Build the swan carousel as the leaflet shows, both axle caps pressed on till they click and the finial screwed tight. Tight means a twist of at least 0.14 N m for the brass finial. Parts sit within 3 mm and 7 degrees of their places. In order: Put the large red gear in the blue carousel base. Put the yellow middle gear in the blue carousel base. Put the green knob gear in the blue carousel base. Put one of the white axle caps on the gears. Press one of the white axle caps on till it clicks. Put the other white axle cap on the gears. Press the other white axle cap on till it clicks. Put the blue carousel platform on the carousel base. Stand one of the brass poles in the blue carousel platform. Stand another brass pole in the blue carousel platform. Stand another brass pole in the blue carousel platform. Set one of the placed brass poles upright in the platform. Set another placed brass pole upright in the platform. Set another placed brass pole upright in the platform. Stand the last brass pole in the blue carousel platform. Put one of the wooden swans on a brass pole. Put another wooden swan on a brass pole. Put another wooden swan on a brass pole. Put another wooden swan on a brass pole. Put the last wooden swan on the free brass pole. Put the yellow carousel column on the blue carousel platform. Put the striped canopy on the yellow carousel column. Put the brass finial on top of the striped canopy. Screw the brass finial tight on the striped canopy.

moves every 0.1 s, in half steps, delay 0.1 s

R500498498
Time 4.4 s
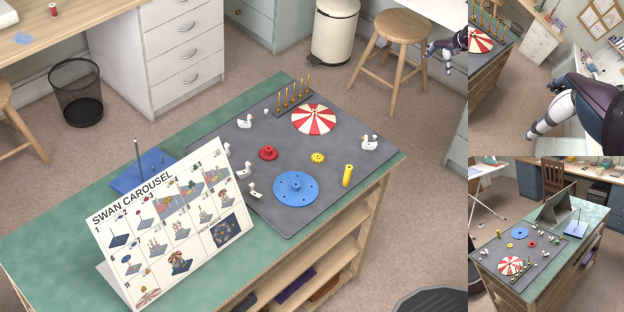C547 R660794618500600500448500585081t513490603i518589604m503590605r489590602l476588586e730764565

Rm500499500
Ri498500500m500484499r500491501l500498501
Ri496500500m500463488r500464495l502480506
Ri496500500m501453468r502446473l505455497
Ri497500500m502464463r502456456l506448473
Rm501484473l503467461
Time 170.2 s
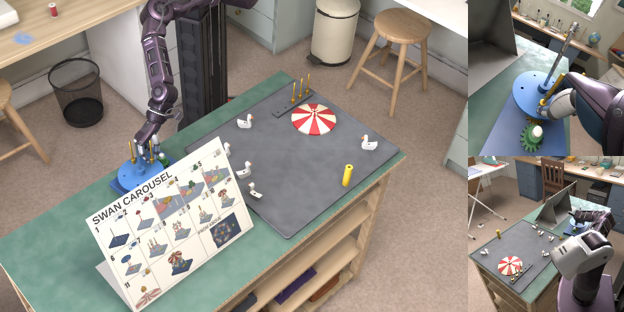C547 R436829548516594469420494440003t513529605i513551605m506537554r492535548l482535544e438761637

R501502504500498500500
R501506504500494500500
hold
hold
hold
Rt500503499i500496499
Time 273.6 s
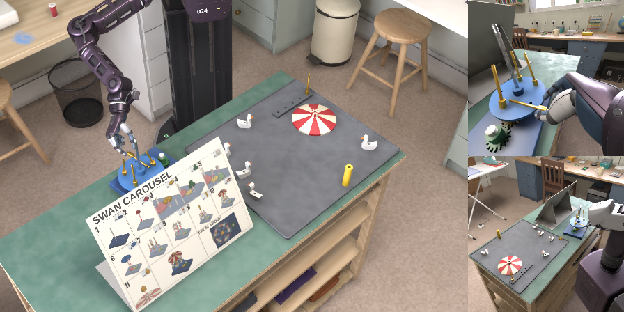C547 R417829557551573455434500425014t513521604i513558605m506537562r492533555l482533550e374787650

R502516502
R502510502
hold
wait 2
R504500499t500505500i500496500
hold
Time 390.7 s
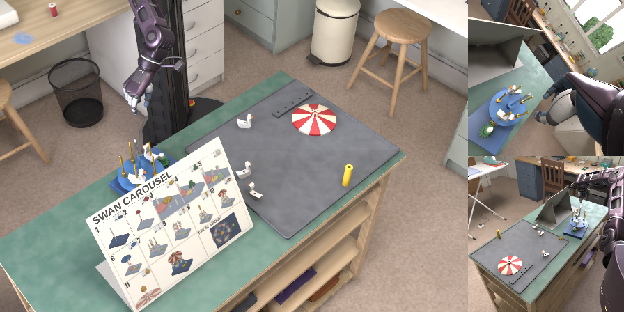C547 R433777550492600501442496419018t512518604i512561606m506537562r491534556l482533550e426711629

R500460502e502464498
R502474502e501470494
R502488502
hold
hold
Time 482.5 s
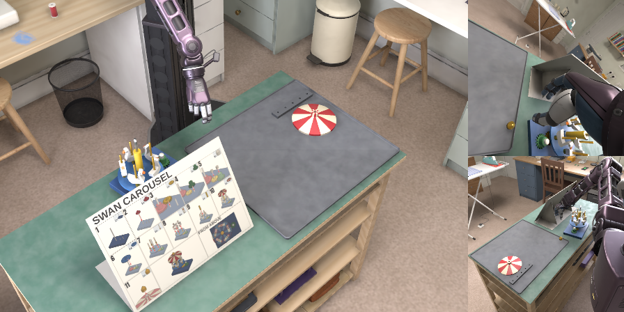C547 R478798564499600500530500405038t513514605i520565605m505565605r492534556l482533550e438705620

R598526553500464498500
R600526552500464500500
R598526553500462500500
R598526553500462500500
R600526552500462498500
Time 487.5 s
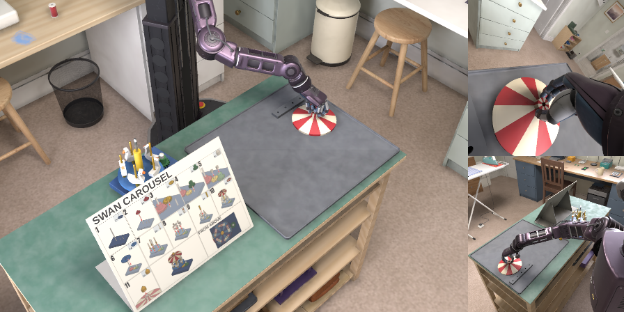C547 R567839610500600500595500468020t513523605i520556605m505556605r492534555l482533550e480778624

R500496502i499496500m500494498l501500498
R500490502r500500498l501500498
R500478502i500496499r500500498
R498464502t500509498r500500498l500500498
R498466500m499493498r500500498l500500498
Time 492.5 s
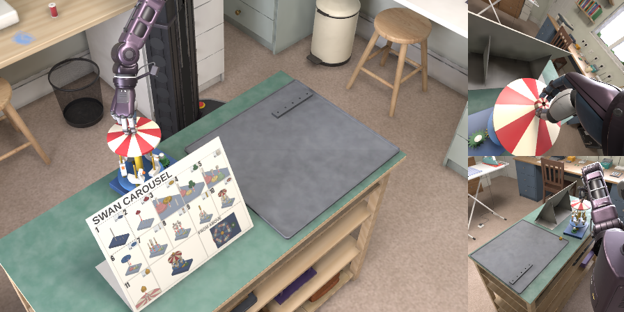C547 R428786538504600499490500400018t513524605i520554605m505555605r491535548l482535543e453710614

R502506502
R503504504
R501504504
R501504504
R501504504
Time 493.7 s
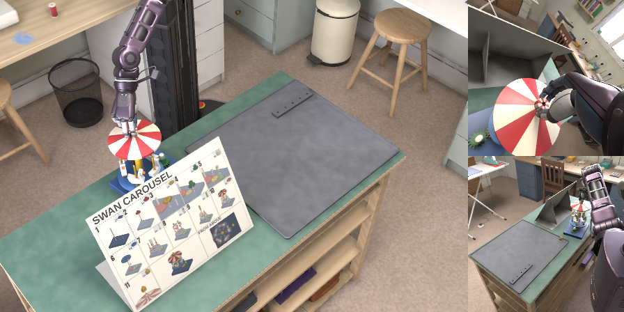C547 R428789538504600500489501401018t513524605i520554605m505555605r491535548l482535543e453712613

hold
hold
hold
R501500504
R501504504
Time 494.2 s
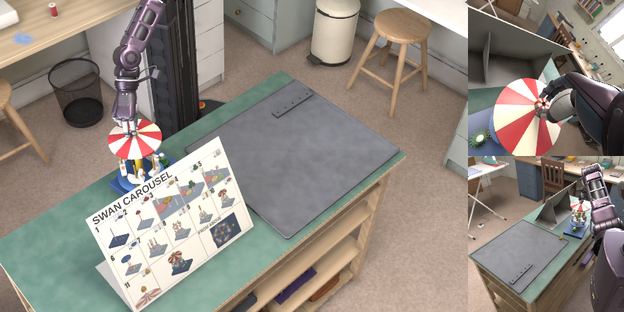C547 R428788538504600500489501401018t513524605i520554605m505555605r491535548l482535543e454712614

R501506504
R502508502
R502508502
R503510504
hold
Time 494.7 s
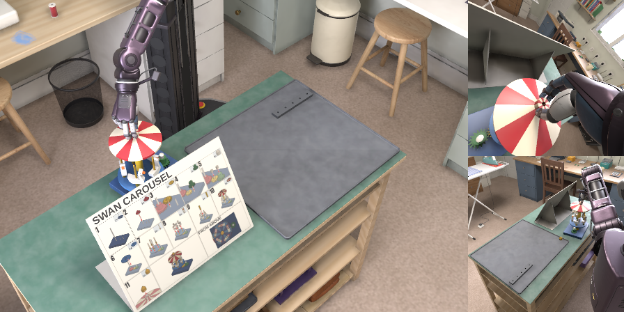C547 R428790538504600500489501401018t513524605i520554605m505555605r491535548l482535543e453713613

hold
hold
hold
R501510504
R501524504
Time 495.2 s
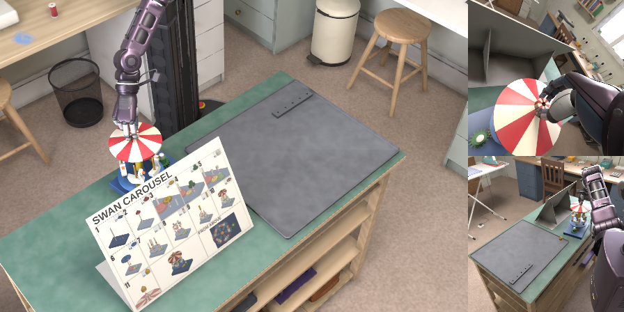C547 R428791538504600500489501401018t513524605i520554605m505555605r491535548l482535543e453713613

R501534504
R502532502
R501528504
R503520504
hold
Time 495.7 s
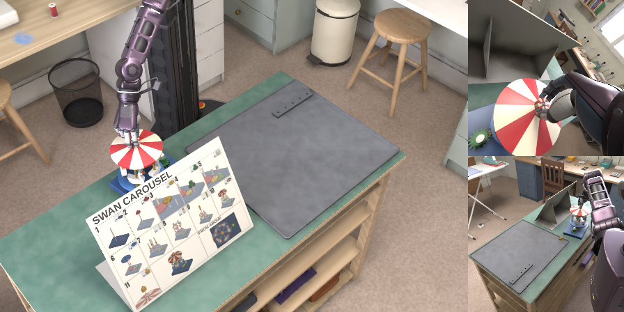C547 R428799538504600500489501401018t513524605i520554605m505555605r491535548l482535543e451718612

hold
hold
Rt501506499i499498500m500496499
R501496504t501500500i500499500m500499500
Rt500498500i500502500m500502500
R503496504t500496500i500504500m500504500
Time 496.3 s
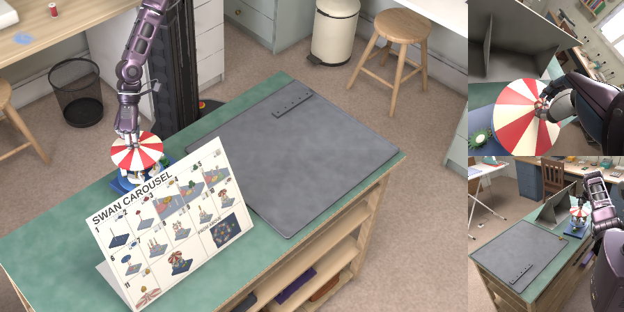C547 R428800538504600500489501401020t513523605i520554605m505556606r491535548l482535543e450719612

Rt500490500i500511500m500510500r500500501l500500501
Ri500509500m500508500r500500503l500499504
Rt500495500r500499503
Rr500499506
Rl501498503
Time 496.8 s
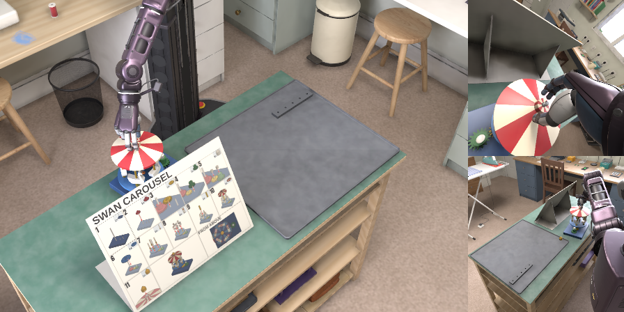C547 R429800538504600500489501401039t513514605i520565605m505565606r491535551l482534546e450719612

R501488504l501499503
R501470504r500500502
R509450504
R524436508500502500500l500500501
R548450515500506500500
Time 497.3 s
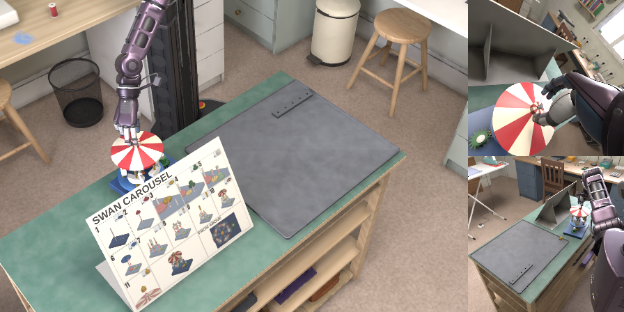C547 R429793538504600500489501401039t513514605i520565605m505565605r491534555l482532549e452715613

R576486526500510502500
R595524537500514502500
R596544543500516502500
R587558549500518502500
R579566552500520502500e477512496
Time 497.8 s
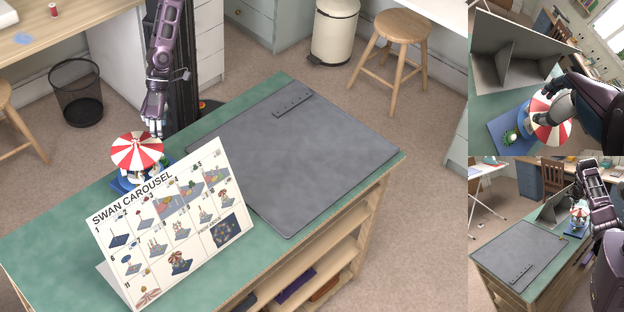C547 R449795545502600499478500402039t513514605i520565605m505565605r491534555l482532550e461705615

R574572555502520502500
R565576555500520502500
R559580554500520502500
R553586553500520500500
R544590549500518500500
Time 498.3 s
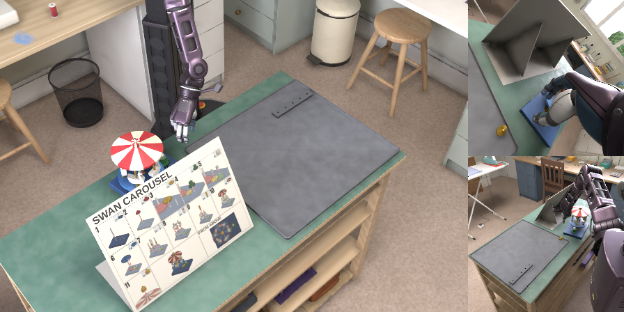C547 R466814558501600500461500408039t513514605i520565605m505565605r491534555l482532550e456712613

R535592544500514502500
R523582534500510502500
R510566520500506500500
R503544507
hold
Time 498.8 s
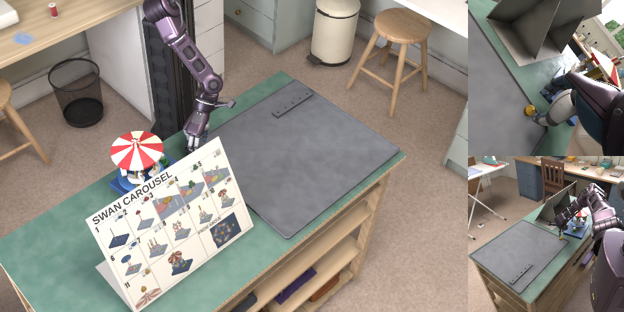C547 R472834566500600500452500412039t513514605i520565605m505565605r491534555l482532550e447737611

R502504502
hold
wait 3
R498500502
hold
hold
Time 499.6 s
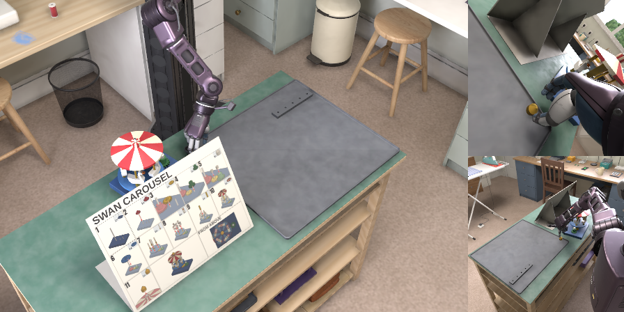C547 R472835566500600500452500412039t513514605i520565605m505565605r491534555l482532550e445741612

R500498500
hold
hold
R500520502t500501499i499499500m500499499
R500540502t500506499i499498500m500497499
R501546504t500503500i500497500m500497500
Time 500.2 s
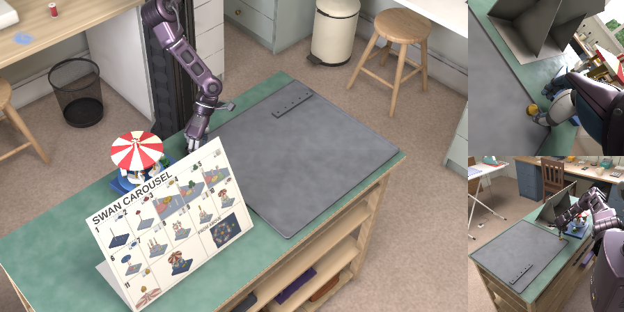C547 R472837565500600500453500412038t513514605i520565605m505565605r491534555l482532550e444743613

R501536504t500504500i500498500
R500524502t500499500i501500500m500501500
R502516502t500499500i500499500m500499500
hold
hold
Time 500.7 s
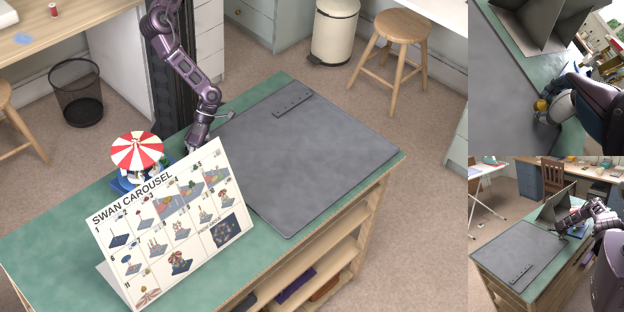C547 R472844566500600500452499412032t513517604i520562605m505563605r491534555l482532550e441755616

hold
hold
Ri501501501
R501502504t500497500i501505501m500503500
R501488504
R503476504i501506501
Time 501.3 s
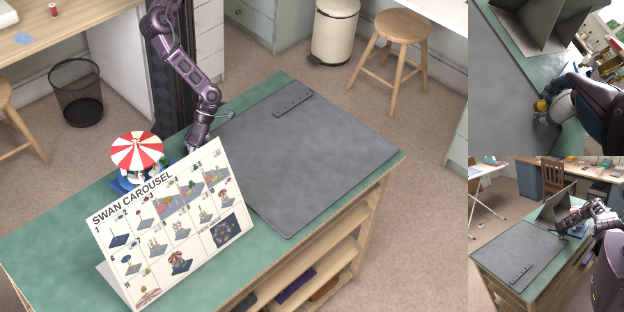C547 R472844566500600499452499412034t513516604i520562605m505563605r491534555l482532550e441755616

R502464502i500502500
R501462504i500499500
R501462504
R500470502
hold
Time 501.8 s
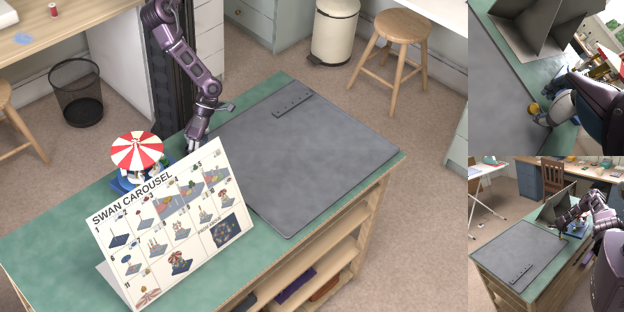C547 R472836566500600500453500412038t513514604i520565606m505564605r491534555l482532550e444744613

R500494502
hold
hold
R500522502t500501500i500498500
R500544502t500506499i499496499m500498499r500500499
R498550502t500501500i500499500m500499500r501500500
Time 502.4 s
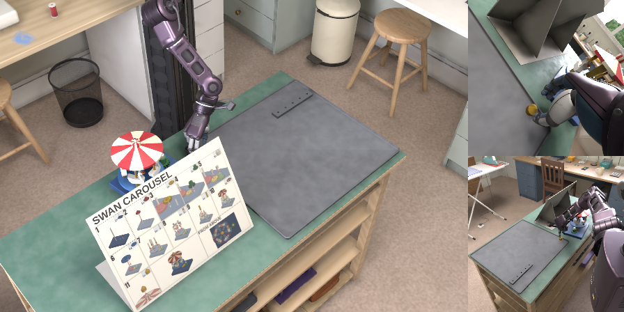C547 R472836566500600500453500412038t513514604i520564606m505564605r491534555l482532550e444743612

R500536502
R500524502i500501500
R503516504
R501510504r499500500
hold
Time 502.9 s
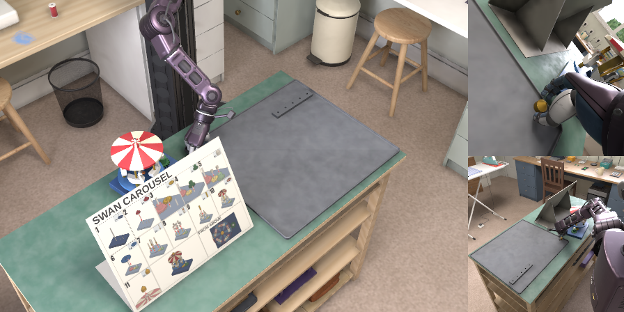C547 R472844566500600499452499412035t513516604i520563605m505563605r492534555l482532550e441755616

hold
R501496504t500499500i500502501m500501500
R501482504
R500468502i500502500
R500460502t500499500
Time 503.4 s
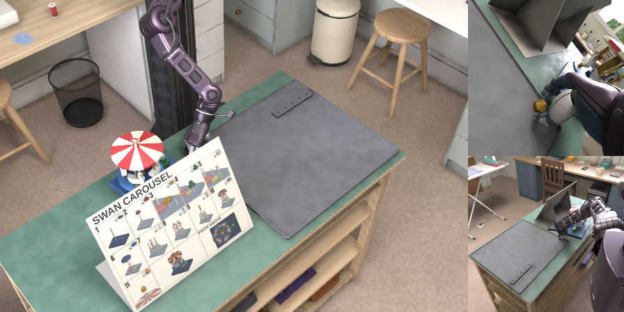C547 R472842565500600500452500412037t512515604i520565606m505564605r491534555l482532550e441753615

R500460502
R500464502i500499500
R500478502i500499500
hold
hold
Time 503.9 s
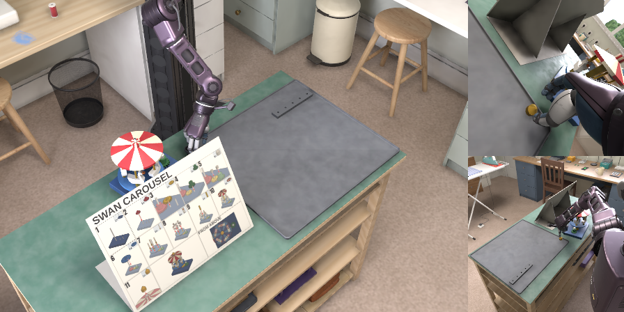C547 R472835566500600500452500412038t512514604i520564605m505564605r491534555l482532550e445741612

hold
R500520502
R501542504e466582523
R501550504
R498538502
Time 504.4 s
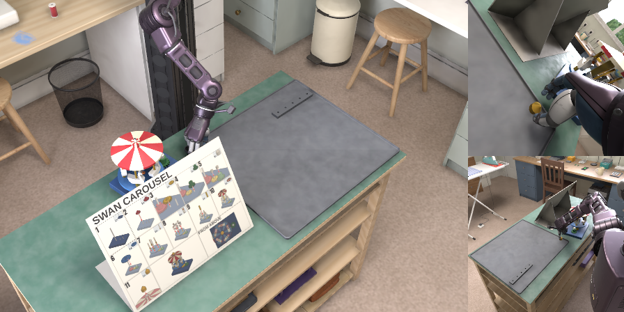C547 R472840566500600500452500412038t512514604i520564605m505564605r491534555l482532550e442748614

R502524502
R503516504
hold
hold
R500504502
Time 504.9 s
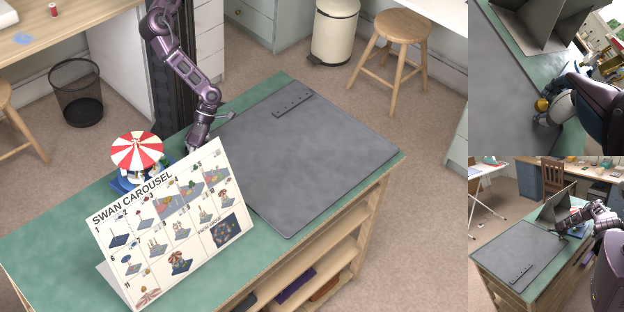C547 R472845566500600500452500412038t512514604i520565605m505564605r491534555l482532550e440757617

hold
hold
R501500504
R501498504
hold
hold
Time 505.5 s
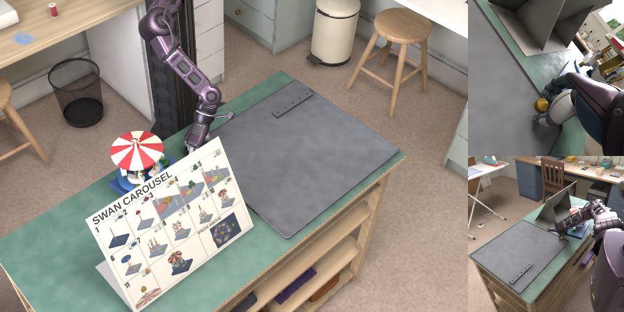C547 R471845566500600500452500412038t512514604i520565605m505564605r491534555l482532550e440757617

Rt500505500i500496500m500495500
hold
Rt500505500i500495500m500495500
Rt500504500i500495500m501500500
Rt500504500i500495500m500501500
Rt500504500i499500500m500501500
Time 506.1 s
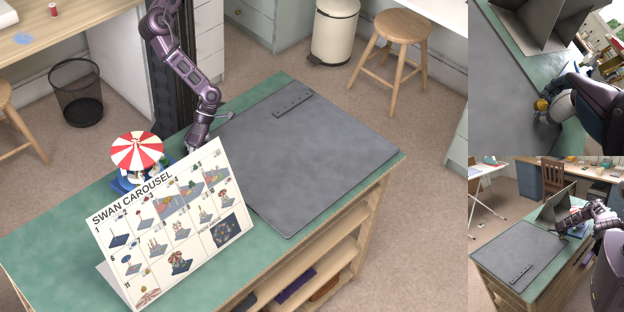C547 R471845566500600500452500412030t513519604i520563605m505560605r491534555l482532550e440756616

Rt500504500i499500500
Rt500504500
Rt500504500i500499500
Rt500504500
Rt500504500
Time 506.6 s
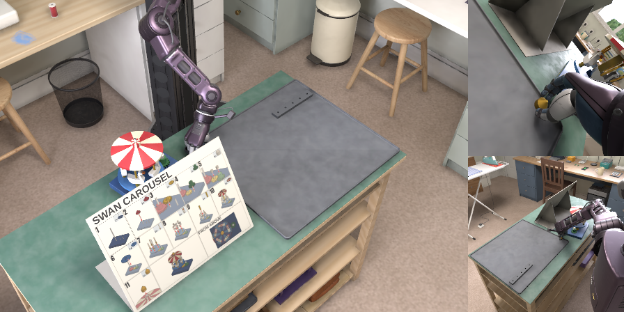C547 R472844566500600500452500412025t513525605i519564606m505561605r491534555l482532550e440756616

Rt500505500
Rt500503499i500497500m500498500
Rt501507497i500495499m500496499r500500498l501501498
Rl501500498
Rt500507498i500494499m500495499r500500497l501500498
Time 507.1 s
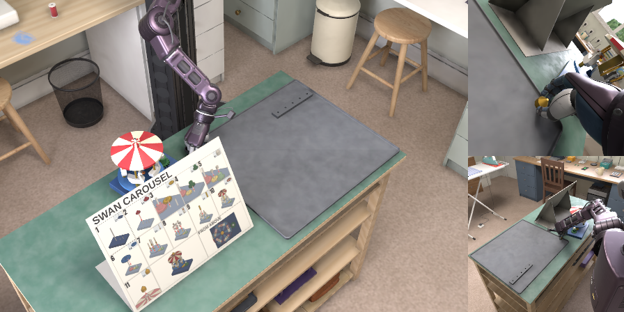C547 R471844566500600500452500412021t513528604i520563605m505561605r491534554l482533549e440756616

Rt500506499l500500498
Rr500500498l500500498
Rm500496499r500500498l500500498
Rr500500498l501501498
Rr500500498
Rr500501498l500501499
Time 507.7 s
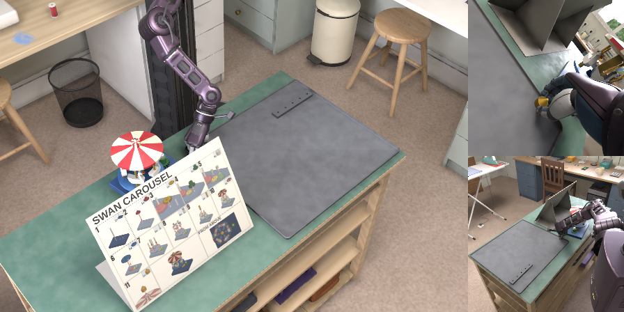C547 R471844566500600500452500412021t513528604i520563605m505560605r492534551l482533545e440756616

Rt499506498l500501499
hold
Rr500501499
Rt500506498
hold
hold
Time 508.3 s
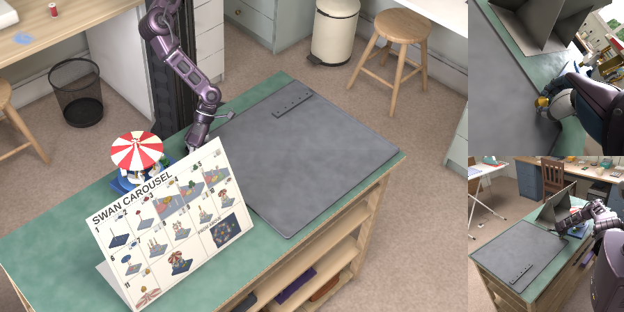C547 R471844566500600500452500412021t513528604i520563605m505560605r492535549l482535544e440756616

hold
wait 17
Rt499505499
hold
hold
Rt500506498
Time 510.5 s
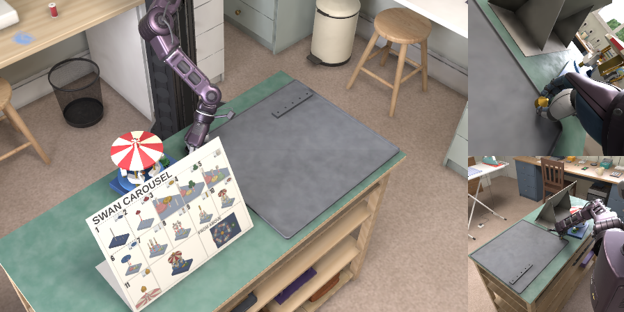C547 R471844566500600500452500412021t513528604i520563605m505560605r492535549l482535544e440756616

hold
hold
R502494502
R502488502
R502472502
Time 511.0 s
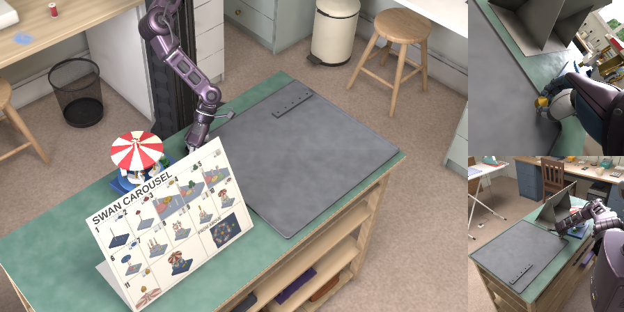C547 R471844566500600500452500412020t513529604i520563605m505560605r492535549l482535544e440756616

R500462502
R500470502
hold
Rt500501500m500499500
Rt500497502i500497501m500497501r500499507l500498506
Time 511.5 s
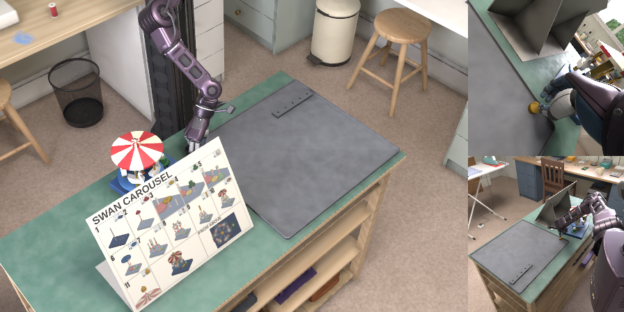C547 R472839566500600500452500412011t513534602i520558605m505556604r492535549l482535544e442748614

Rt500498502m500497501
Rt500499502i500497501m500496501
Rt500502501i500494500m500495500r500500502
Rt500504500i500494500m500495500
Rt500505500i500493500m500494500
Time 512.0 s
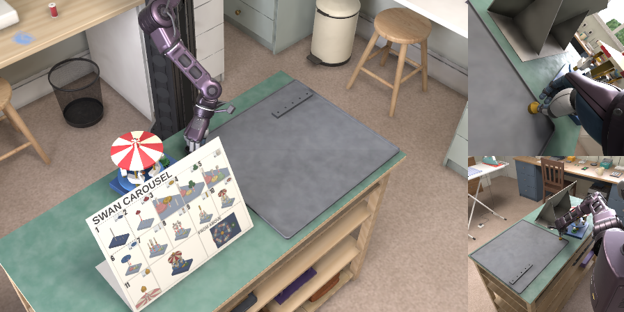C547 R472839566500600500452500412007t513533605i520553606m505551605r492534555l482532550e442748614

R500492502t500487500i500508500m500509500
R500478502t500479500i500515500m500516500
R502472502
R503480504
hold
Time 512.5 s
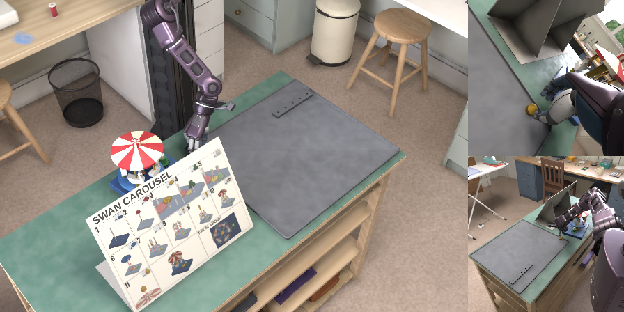C547 R472835566500600500453500412034t513516605i520563606m505563606r492534556l482532550e444742612

R498498502
hold
hold
R500490502e500492500
R500474502e500476500
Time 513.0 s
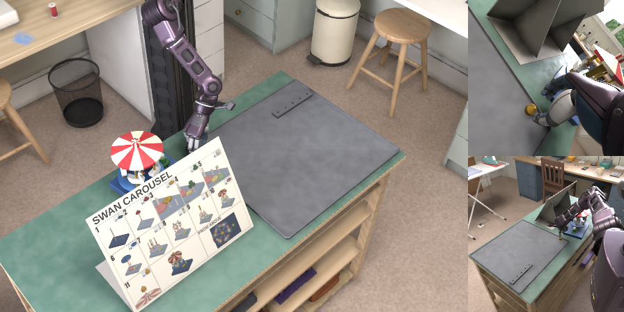C547 R472835566500600500452500412038t513514605i520565606m505564606r492534556l482532550e445741612

R500456502e504456499
R501444504e509440496
R501442504e513436495
R500450502e506450499
R500464502e487476505
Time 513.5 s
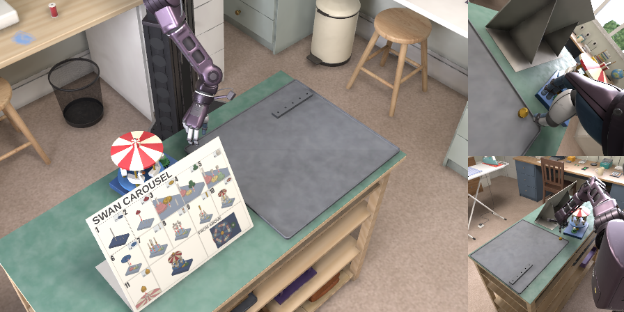C547 R472823566500600500453500412038t513514605i520565606m505564606r492534556l482532550e447728611

R500480502e479502506
hold
hold
R500500502
hold
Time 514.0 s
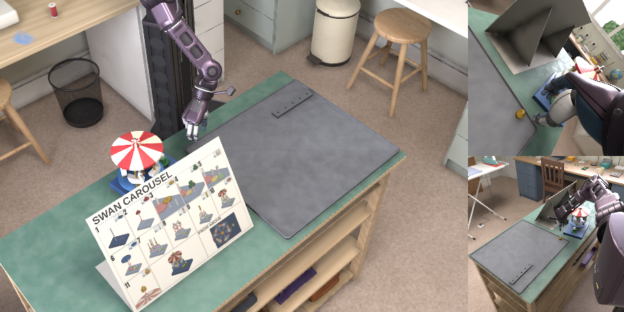C547 R472820566500600500452500412038t513514605i520565606m505564606r492534556l482532550e445726612

hold
B499499502
B495496509
B489490519
B483484530
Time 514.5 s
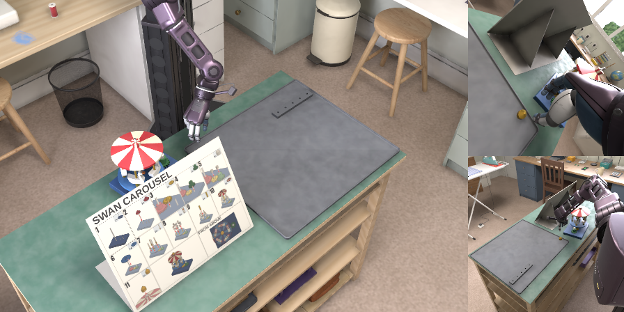C547 R473820566500600500454500411038t513514605i520565606m505564606r492534556l482532550e445726611

B477478540
B472473550
B468468558
B465464565
B463461570
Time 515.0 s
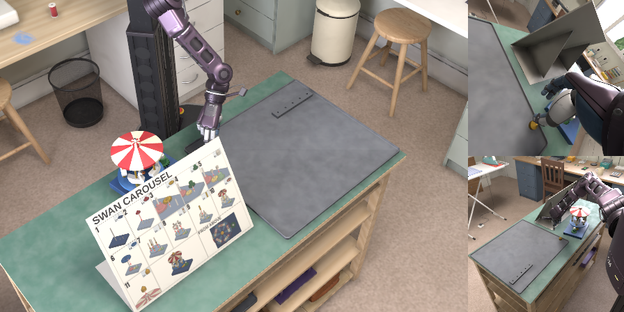C547 R485820561500600500471500404038t513514605i520565606m505564606r492534556l482532550e449726602

B460459575
B458456579
B457456579
B457456579
B458457578
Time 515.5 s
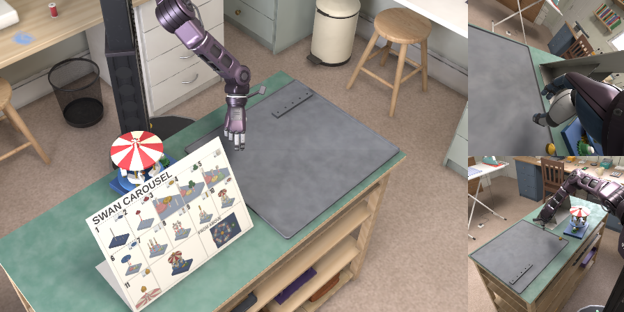C547 R505820557500600500499500400038t513514605i520565606m505564606r492534556l482532550e459726587

B461459574
B463461570
B466466563
B470470556
B474474547
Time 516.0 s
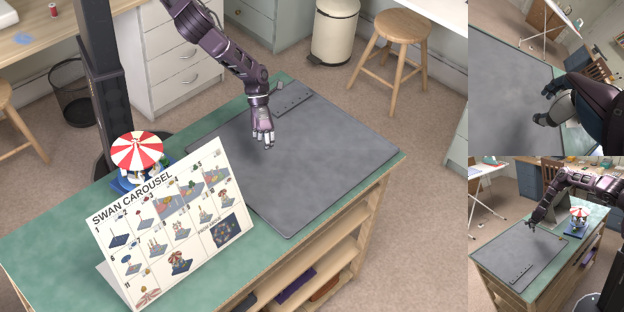C547 R524820560500600500525500403038t513514605i520565606m505564606r492534556l482532550e472726576

B478479538
B484485529
B490491518
B496496507
hold
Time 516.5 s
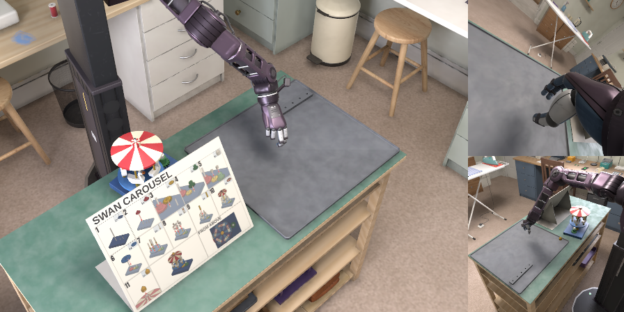C547 R532820562500600500536500407038t513514605i520565606m505564606r492534556l482532550e480726572

hold
hold
hold
R482490501500508500500
R466484504500516500500
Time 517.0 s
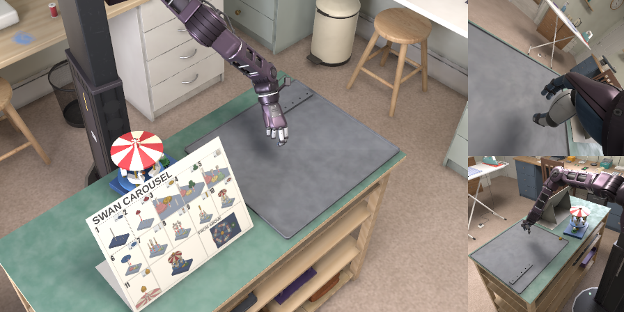C547 R532820562500600500536500407038t513514605i520565606m505565606r492534556l482532550e480726572

R458484506500528500500
R460490506500536500500
R460494502500540500500
R462498501500542502500
R466500502500542502500
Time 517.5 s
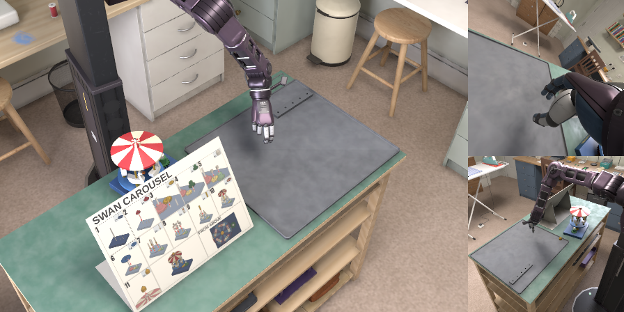C547 R522818563501600500510500400038t513514605i520565606m505565606r492534556l482532550e484718575

R466500504500542502500
R468500504498540500500
R470500504498540500500
R470500504500540500500
R470500502500542500500
